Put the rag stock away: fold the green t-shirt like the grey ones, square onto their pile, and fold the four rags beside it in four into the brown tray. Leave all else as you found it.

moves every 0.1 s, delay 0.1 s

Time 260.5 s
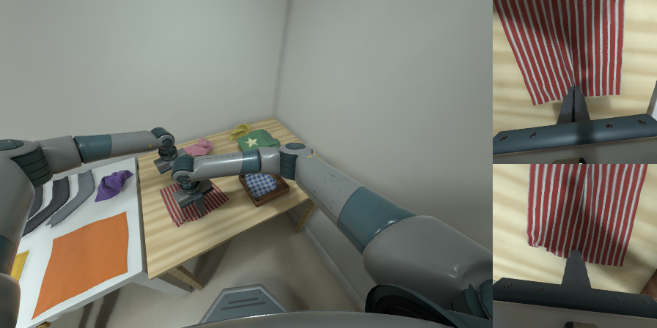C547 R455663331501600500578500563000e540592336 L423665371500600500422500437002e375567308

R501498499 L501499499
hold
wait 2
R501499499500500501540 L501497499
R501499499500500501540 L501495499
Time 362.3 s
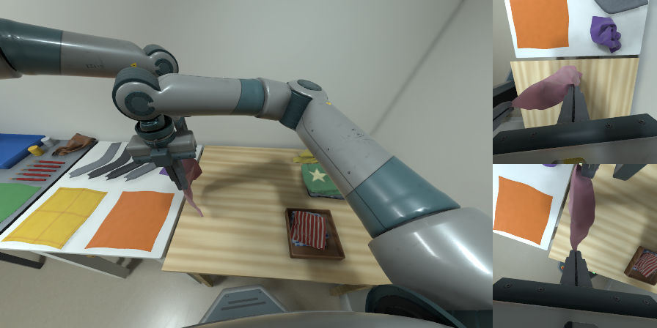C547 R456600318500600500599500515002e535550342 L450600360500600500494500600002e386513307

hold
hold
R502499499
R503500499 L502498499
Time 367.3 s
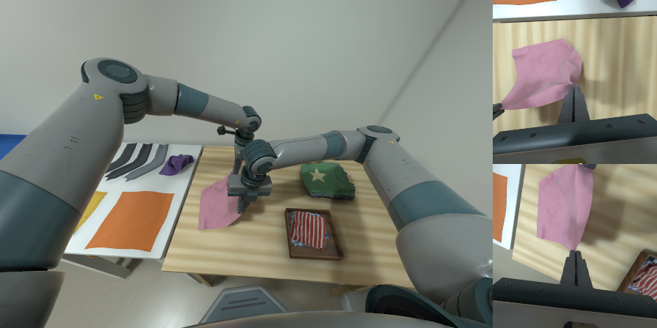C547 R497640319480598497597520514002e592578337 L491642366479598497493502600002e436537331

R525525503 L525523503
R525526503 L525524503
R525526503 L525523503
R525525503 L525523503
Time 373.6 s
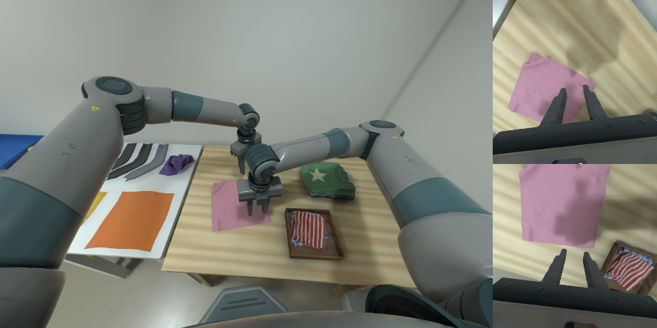C547 R511642319500600500599500515040e593574338 L501642370500600500571500570040e431545331

R489498496 L490498497500518500500
R489498495 L490498497500518500500
R489498495 L490498497500518500500
R489498495 L491498497500517500500e493500499
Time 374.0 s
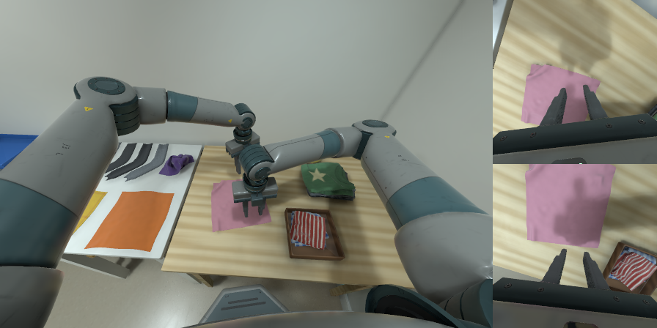C547 R507641317500600500599500515040e588575339 L498641370500600500585500553040e428545331

R489499496 L491498497500517500500e494498499
R491499496 L492498497500515500500e494500499
R492499496 L493499497500514500500e494502499
R493499496 L494499497500511500500
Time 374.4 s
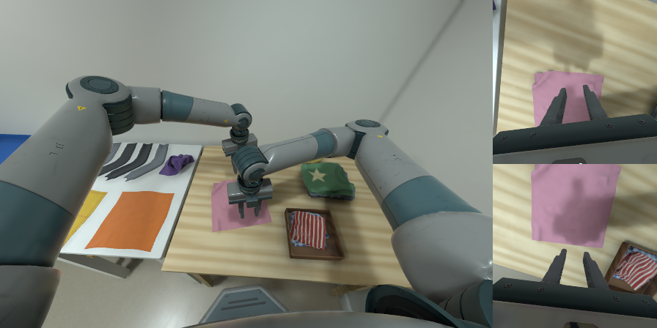C547 R504641316500600500599500515040e584575340 L495641369500600500594500535040e425544331

R494499497 L495499498500509500500
R496499498 L497499498500506500500
R497499498 L498499498500505500500
hold
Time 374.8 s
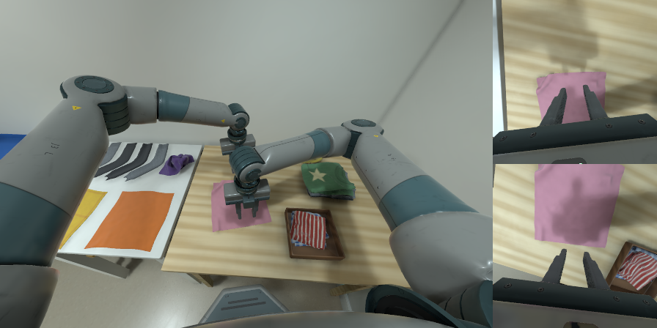C547 R502641316500600500599500515040e582575341 L494641369500600500597500524040e423544330

hold
hold
hold
R499500500 L499499500 B500500499
R499500500500499500500 L497499500500499500500 B499501498
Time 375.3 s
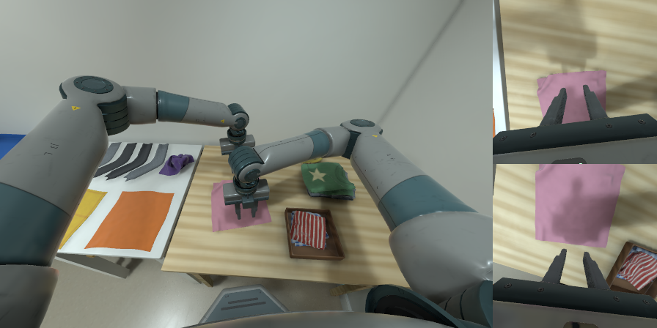C547 R501641315500600500599500515040e581575341 L493641368500600500598500522040e423544330

R498499501 L496499501 B498502496
R497499502500498500500 L494499501500498500500 B497502494
R495499503 L492498502500498500500 B496503492
R495499504500498500500 L491499503500498500500 B496504490
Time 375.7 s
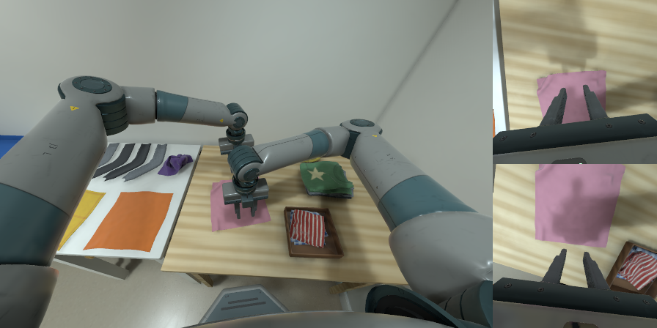C547 R501641316500600500599500516040e581575341 L492641369500600500597500523040e422544330

R494499505500497500500 L489499504500497500500 B495504488
R493499506 L487499505500497500500 B494504487
R493499507501496501500 L487499505500496500500 B493505486
R492499507501496501500 L486498505500496500500 B493506484
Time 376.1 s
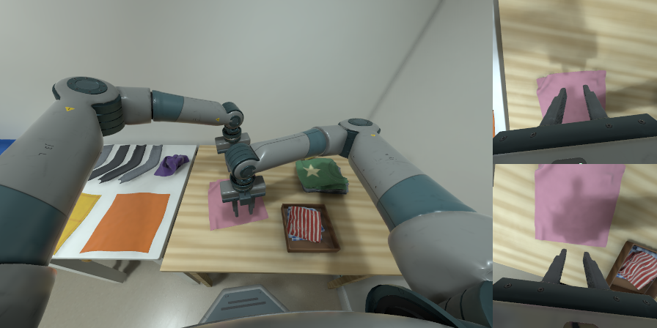C547 R499641318500600500598500519040e580575342 L488641371500600500597500526040e420544329

R491499508501495500500 L483499506500496500500 B493507483
R490499508500496500500 L481499507500496500500 B492507482
R489499509500495500500 L480500507500495500500 B491507480
R488499509500495500500 L480499507501495500500 B491508479
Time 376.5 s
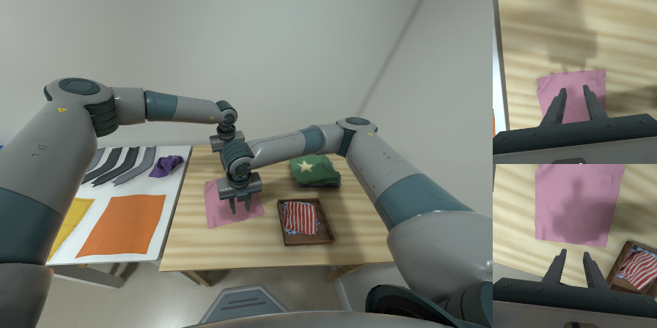C547 R496641321500600500597500524040e578574343 L483641373500600500595500531040e416544329

R488499510500495500500 L479499506501494500500 B491508478
R487499510500495500500 L477499507500494500500 B490508477
R487500511500494500500 L476499507500494500500 B489509477
R487499510501494500500 L476499507500494500500 B489509476
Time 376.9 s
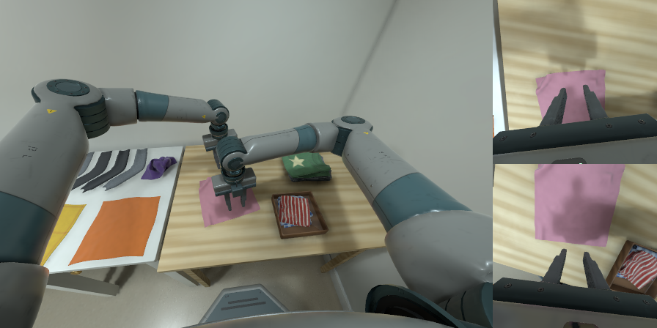C547 R492641325500600500595500530040e574574344 L476641376500600500593500537040e411545327

R486499510501494500500 L475498506500494500500 B490509476
R485499510501494500500 L474499506500494500500 B489509475
R485500511500494500500 L474499506500494501500 B489510475
R485499510500494501500 L474500505500494501500 B489510474
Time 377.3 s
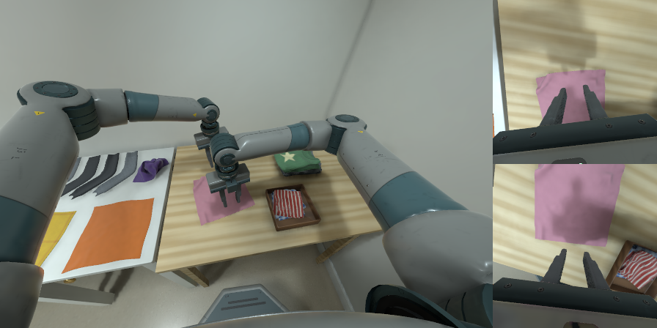C547 R487641329500600500593500537040e570573344 L467641379500600500590500544040e406545326

R485499509500494501500 L474498504500494500500 B489510475
R485499509500494501500 L474499504500494500500 B489509475
R484499508500493500500 L474499503500494500500 B489509475
R485499508501494500500 L474499503501494500500 B489509475
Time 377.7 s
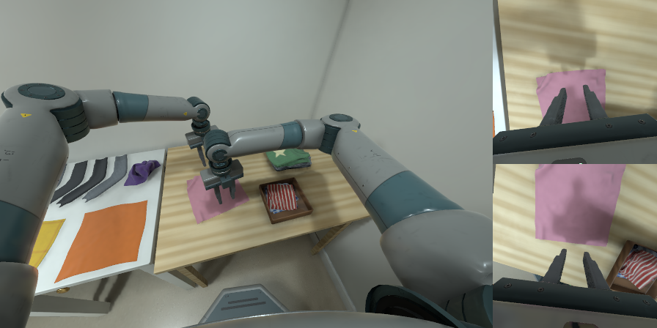C547 R482641333500600500590501544040e566573345 L458641381500600500587500550040e401545324

R485499509501494500500 L475499503500494500500 B489509476
R485499508501494500500 L475499502500494500500e489500495 B490509477
R485499507500494500500 L477499502500494501500 B491508478
R486499507500495500500 L477499502500494501500 B491508479
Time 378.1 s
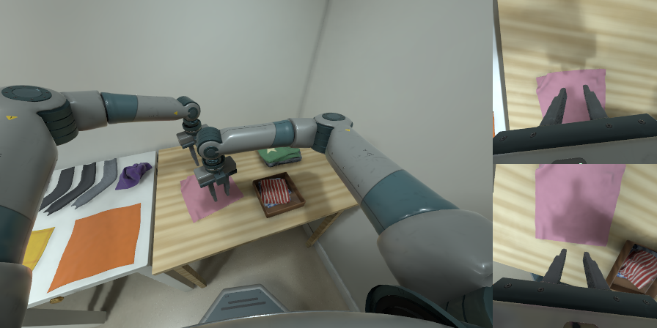C547 R477641336500600500586500550040e561572345 L450641382500600500583500556040e396545322

R487499506500495501500 L479499501500495500500 B491508479
R488499506500495501500 L480499500500495500500 B491507480
R488499504501495501500 L481498499501496500500 B492506482
R489499504501496500500 L483499499501496500500 B493506484
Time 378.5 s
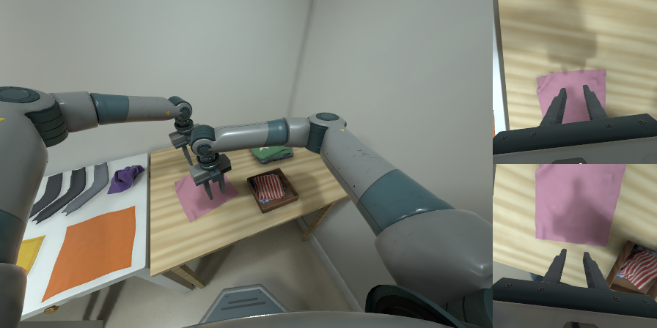C547 R472641338500600500583501556040e557572345 L442641383500600500579500561040e392545320

R491499504501496500500 L485499500500496500500 B493506484
R491499504500497500500 L485499500500496500500 B494505486
R492499503500497500500 L487499499500497501500 B494505488
R493499502500497500500 L489498499500497501500 B495504489
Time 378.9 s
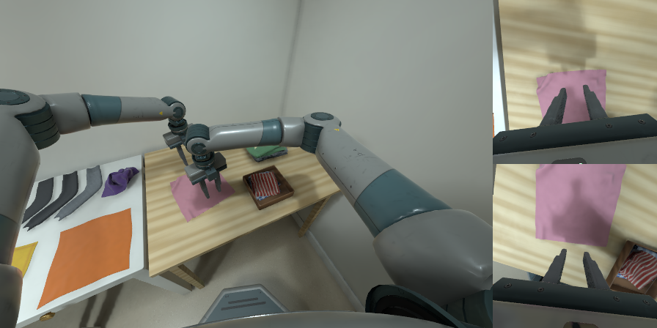C547 R468641340500600500581500559040e553571344 L436641383500600500576500565040e389545318

R495499501 L491499498 B496503490
R496499501500498500500 L493499499500498500500 B497503493
R497499501 L495499499 B498502495
L496499499500499500500 B498501496
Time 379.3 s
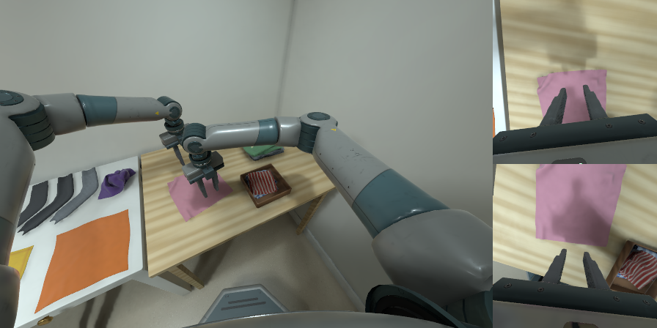C547 R466641341500600500579500562040e551571344 L433641383500600500574500567040e387545317

R499499500
hold
hold
hold
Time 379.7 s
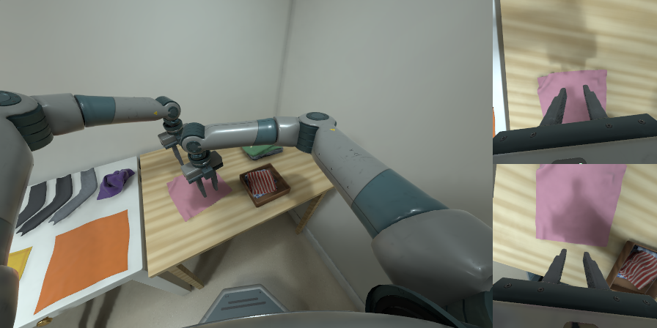C547 R465641341500600500579500562040e550571343 L432641383500600500574500567040e386545316

R500501500 L500501499
R499504500 L499503499500501500500
R496508501 L497508500500502500500
R494512502 L496512501500503500500
R493517504 L494517502500503500500
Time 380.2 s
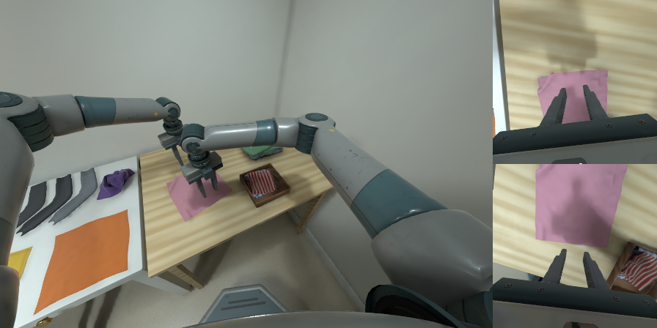C547 R465643341500600500579500562040e550572343 L432642383500600500575500567040e386546316

R492522504 L494522502500503500500
R492527504 L494527501501503500500
R492529503 L495529501501503500500
R495529502 L496529500
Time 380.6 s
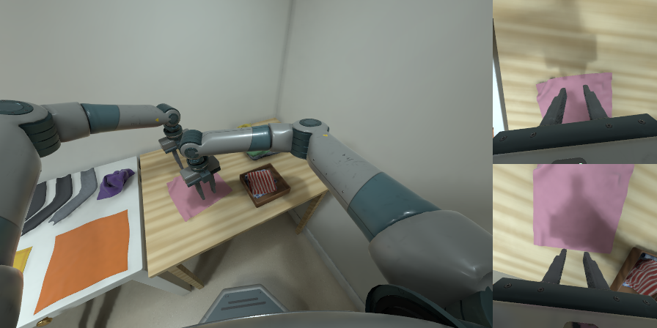C547 R462650343500600500579500562040e547576342 L429650384500600500577500564040e386551317

R498527501 L498527500
R500523500 L500523499500501500500
R501519499 L501519499
R501514499 L501514499
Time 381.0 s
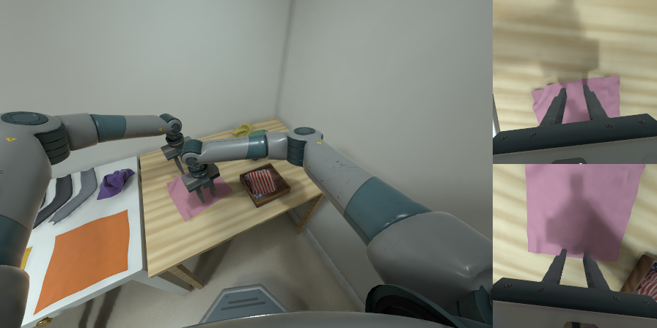C547 R461659344500600500579500562040e545582340 L428659384500600500578500562040e387557317

R500509499 L501509499
R501505499
L501501499
hold
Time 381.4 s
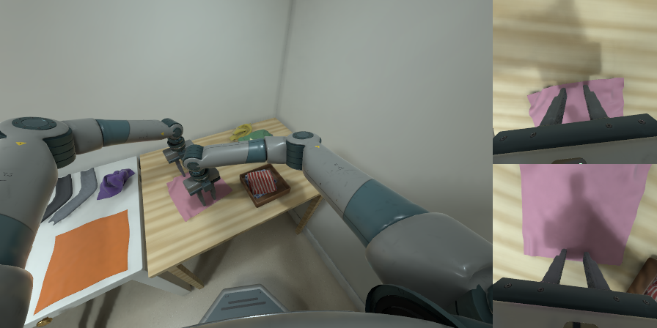C547 R460664343500600500579500562040e545585339 L428664384501600500578500562040e388560318

hold
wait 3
R502498499 L503498499
hold
hold
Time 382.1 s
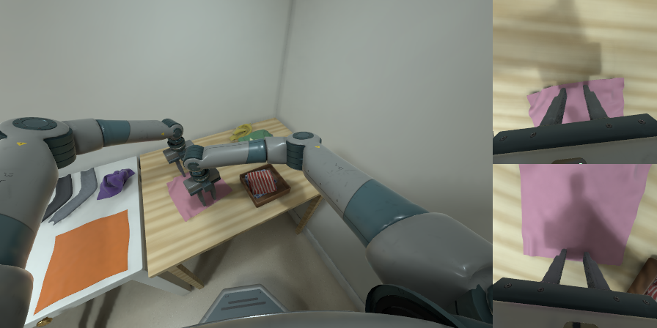C547 R461664343500600500579500562040e545585339 L428664384501600500578500562040e388560318

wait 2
R501500499 L501499499
R501501499 L501501499
R501502499 L501502499
R501503499 L501503499
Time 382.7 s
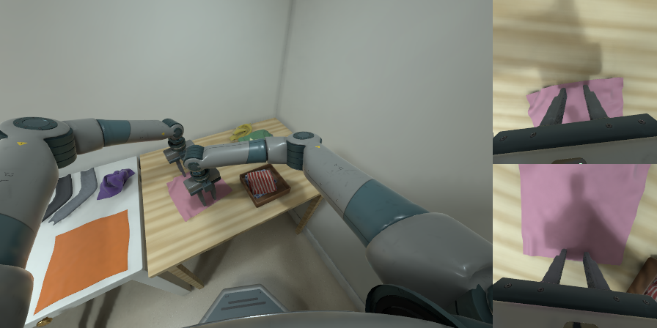C547 R461664343500600500579500562040e545585339 L429664384500600500578500562040e388560318

R501503500 L501502499
R501503499 L501502499
R501502499 L501502499
R501501499 L501502499
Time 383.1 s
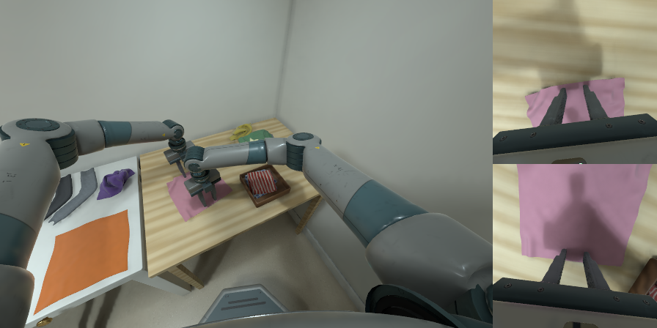C547 R461665344500600500579500562040e545586339 L429665384501600500578500562040e389561318

R501501499 L501502499
L501502499
R501501499
hold
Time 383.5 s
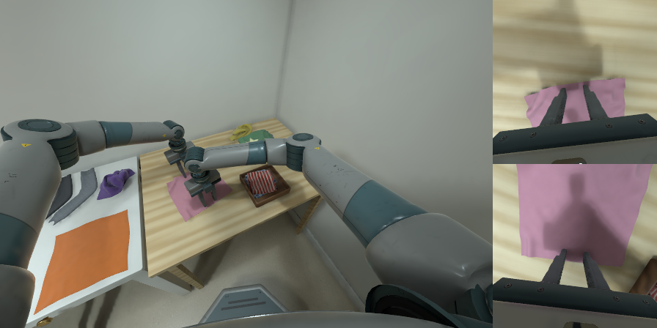C547 R461666344500600500579500562040e545586339 L429666384500600500578500562040e389561318

hold
R501502499500499500494 L501502499500500500494
hold
R501502499500500500494 L501502499500500500494
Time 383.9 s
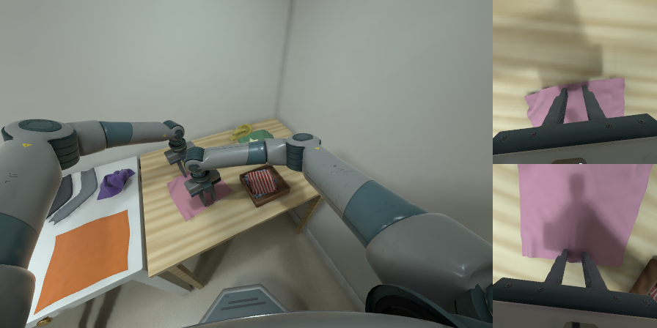C547 R461666344500600500578500562034e545586339 L429666385500600500578500562034e389561318

hold
R501501499500500500494 L501502499500500500494
hold
R501502500500500500494 L501501499500500500494
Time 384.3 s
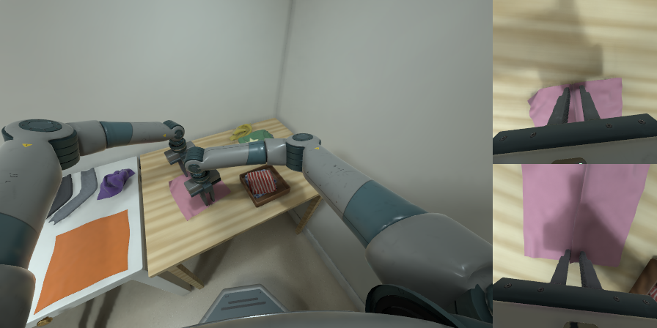C547 R461666344500600500578500562022e545586339 L429666385500600500578500562023e389561319

hold
R501502500500500500494 L501502499500500500494
hold
R502501499500500500497 L501501498500500500496
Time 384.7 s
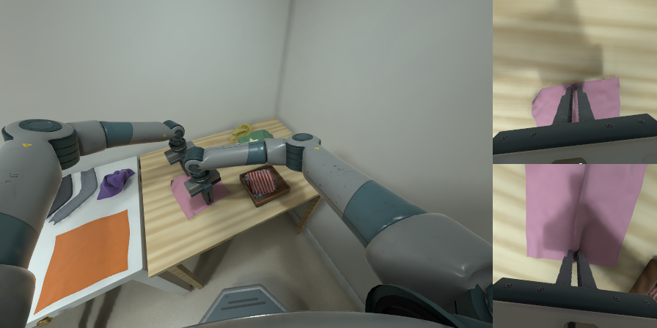C547 R460666344500600500578500562011e544586339 L429666385500600500578500562012e389561319

hold
R502502499500500500497 L501502499500500500497
hold
hold
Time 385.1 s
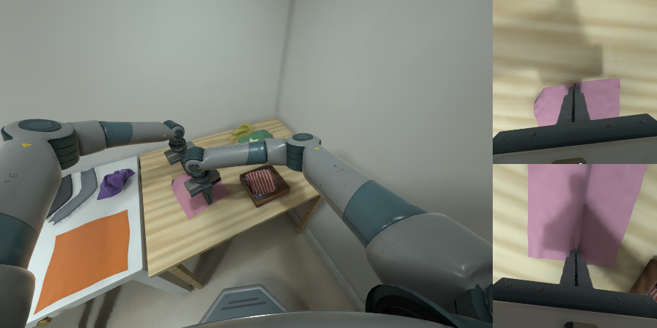C547 R461666344500600500578500562002e545586339 L429666385500600500578500562002e389561318

L501501499
R501501499500500500497
L501502499
R501502499
R501502499500500500504
L501501499
hold
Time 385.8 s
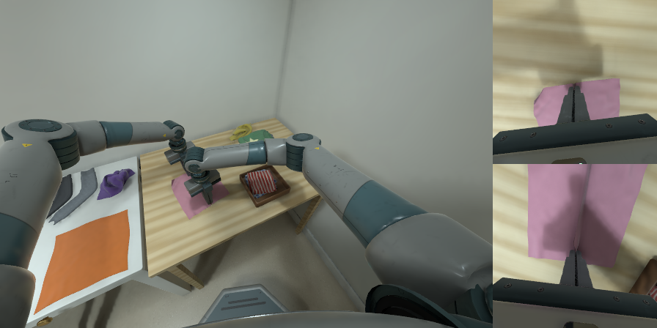C547 R461666344500600501578500562002e545586339 L429666385500600500579500562002e389561318

L501502499
hold
R502501499
hold
hold
R501502499 L501501499
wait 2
R501500499 L500499499
R501497499499500500500 L500496498500500501500
R501492498 L499491498
R500486498499500501500 L499485498499500502500
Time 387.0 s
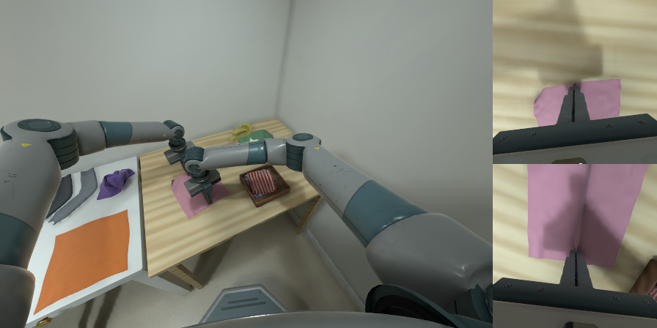C547 R461665344500600500578500562002e545586339 L429665384500600500579500562002e389561318

R499479496498500502500 L498478497499500502500
R498474496498500503500 L497474496498500503500
R497471495497500503500 L496471496498500504500
R495469495497500504500 L495469495497500504500
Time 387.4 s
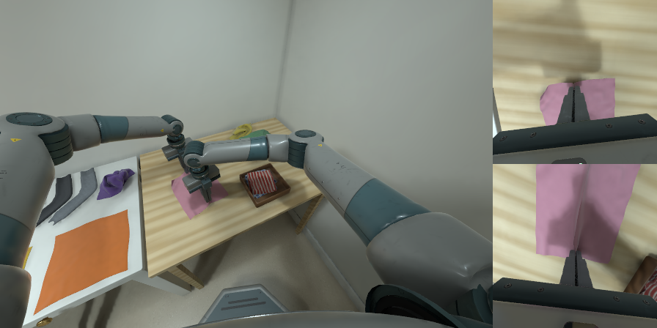C547 R460659343498600498578503562002e546584340 L428658383498600499579503562002e388557318

R495469494496500504500 L494468494496500505500
R494468494495500505500 L493467494496500505500
R494468493495500505500 L493467493495500506500
R493468492495500506500e504490503 L492467493495500506500
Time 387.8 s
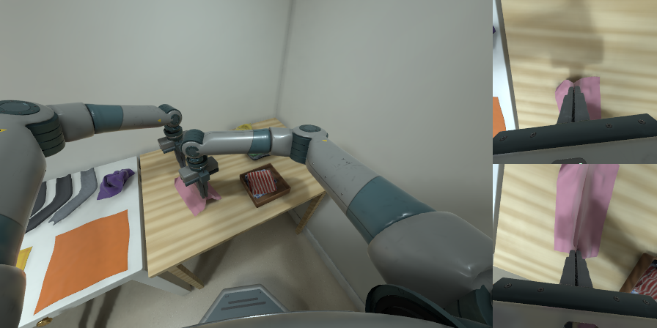C547 R458648341493600494578510562002e547580341 L425648382492600495578509562002e388550318

R492470491495500506500e503489503 L492469492495500507500
R492471491495500506500 L492471492495500506500
R492475492495500505500 L493475492496500506500
R494479493496500505500 L493479493496500505500
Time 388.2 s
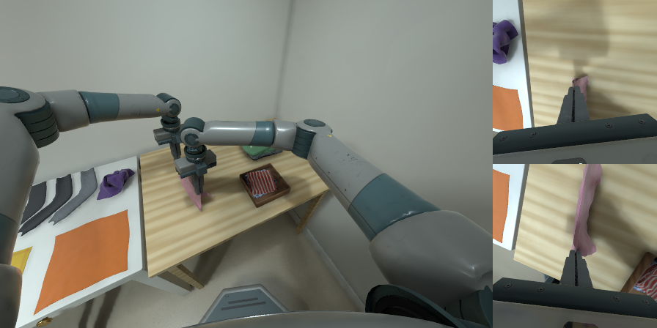C547 R455638339486598488577518561002e549576342 L422638379486598489577518561002e389544318

R496486495497500504500 L495485494497500504500
R497490496498500503500 L497489496498500503500
R499494497
hold
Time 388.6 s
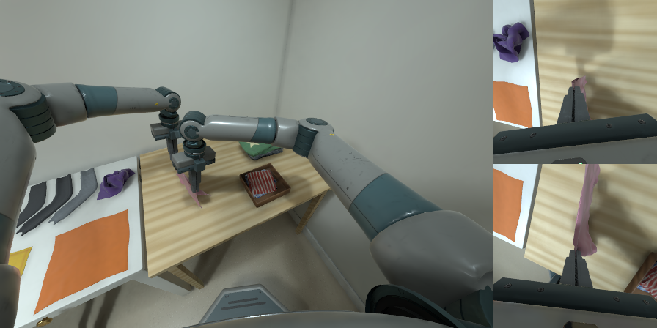C547 R453633337482597485576524560002e550575343 L420633378481597486576523560002e390541318

hold
hold
hold
hold
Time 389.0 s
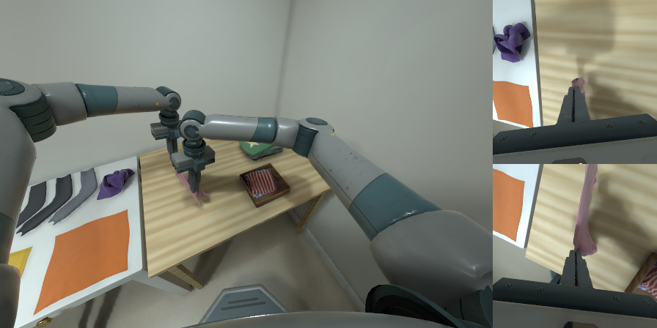C547 R453633337482597485576524560002e550575343 L420633378481597486576524560002e391540318

hold
hold
hold
hold
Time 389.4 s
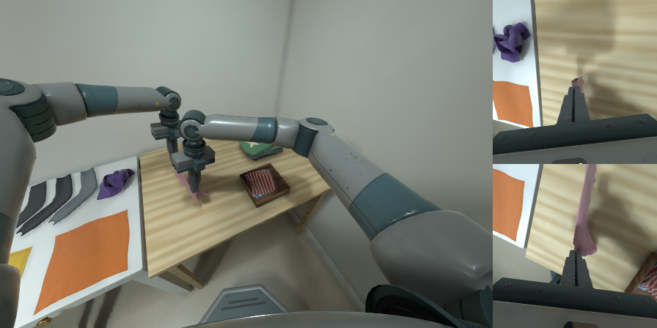C547 R453633337482597485576524560002e550575343 L420633378481597486576524560002e390540318

hold
hold
hold
hold
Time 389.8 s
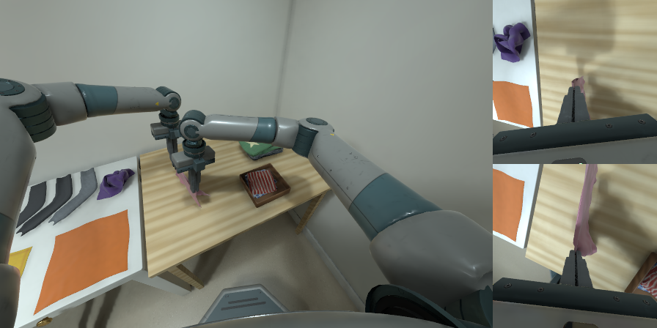C547 R453633337482597485576524560002e550575343 L420633378481597486576524560002e390540318

hold
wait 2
R505499501 L505499501
R510499504501500499500 L510499504501500499500
R519499509502500498500 L518499508502500498500
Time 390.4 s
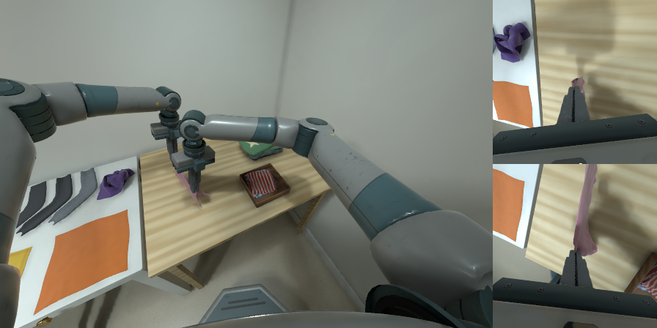C547 R453633337482597485576524560002e550575343 L421633378481597486576524560002e391541318

R526499513503500496500 L525498512503500496500
R533499516505499494500 L533498516504500495500
R537498518506499493500 L537498519506500493500
R538498519507500492500 L537499519507500492500
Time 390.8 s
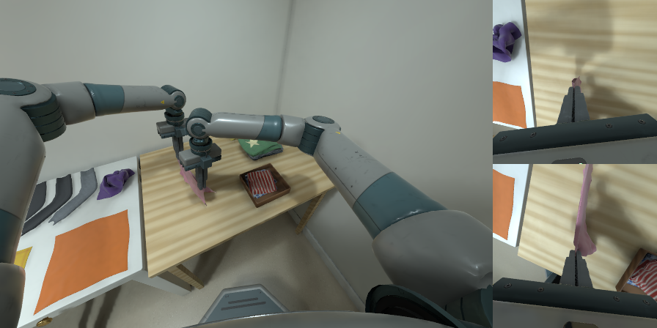C547 R460633341485598488577519561002e555573343 L428633382485598488577519561002e394542320

R536498518507500491500 L536499518508500491500e510505505
R531499515508500490500 L531499515508500490500e505504503
R527499512508500489500 L527499512508499490500
R521499509509500489500 L520498509509499489500
